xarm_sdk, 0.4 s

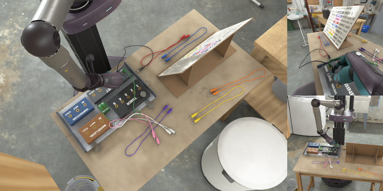R 289 -15 57, -41 39 -82, 70 72 0, 0, tips 13 36 124, 16 58 127, 7 44 66, -10 42 59, -22 41 54. Base. Camera 845 -233 1149, -33 21 -92, 63 77 -5
arm.set_servo_cartesian([289.0, -15.1, 57.0, -179.7, -34.5, 135.6])
arm.set_gripper_position(2)
arm.move_thumb(13.4, 35.9, 124.3)
arm.move_index(16.5, 57.7, 126.6)
arm.move_middle(6.6, 44.5, 66.3)
arm.move_ring(-9.7, 41.6, 59.1)
arm.move_little(-21.9, 40.9, 53.6)
base.move(0.0, 0.0, 0.0)

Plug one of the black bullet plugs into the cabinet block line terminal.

arm.set_servo_cartesian([288.8, -15.3, 51.6, -179.7, -34.5, 135.6])
arm.set_gripper_position(0)
arm.move_thumb(14.9, 47.0, 120.8)
arm.move_index(17.5, 46.2, 123.1)
arm.move_middle(6.6, 44.5, 64.9)
arm.move_ring(-10.2, 42.6, 57.6)
arm.move_little(-20.9, 40.9, 52.6)
base.move(0.2, 0.0, 0.0)
